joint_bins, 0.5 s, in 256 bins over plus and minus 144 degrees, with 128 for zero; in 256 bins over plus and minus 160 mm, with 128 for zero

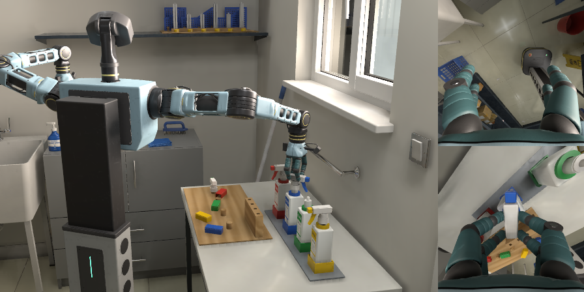R joints 70 113 -90 90 -82 72 -13, 250 -642 234, 0 1 -100, -98 20 0, 16, tips 19 -16 130, 19 16 130, -19 17 130, -19 -15 130. L joints 28 111 -13 117 115 -96 111, 341 410 436, 0 0 -100, 0 -100 0, 112, tips 19 66 131, 19 -66 131, -19 -66 131, -19 66 131. Torso joints 831. Base. Camera -1424 -889 840, 91 30 -28, 31 -95 0

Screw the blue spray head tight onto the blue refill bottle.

126 128 129 128 129 127 177 2 128 128 128 128 127 127 128 127 128 128 129 128 128 128 128 128 128 128 128 255 128 128 128 128 128 128 128 128 128 128 128 128 128 128 128 128
